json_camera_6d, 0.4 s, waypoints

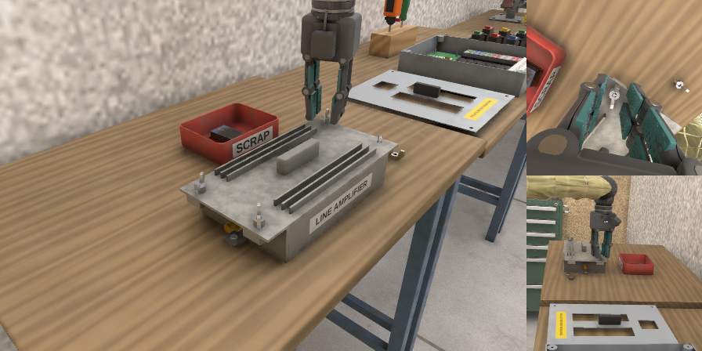R 105 -115 686, 1 85 52, 92 20 -35, 29. Camera 352, -1 -85 -52
{"arm": {"position": [0.105, -0.115, 0.686], "rotation": [0.401, -0.484, 0.778, 0.916, 0.199, -0.348], "gripper": 0.029}}

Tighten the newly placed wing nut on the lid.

{"arm": {"position": [0.104, -0.118, 0.684], "rotation": [-0.276, -0.499, 0.822, 0.961, -0.156, 0.229], "gripper": 0.038}}
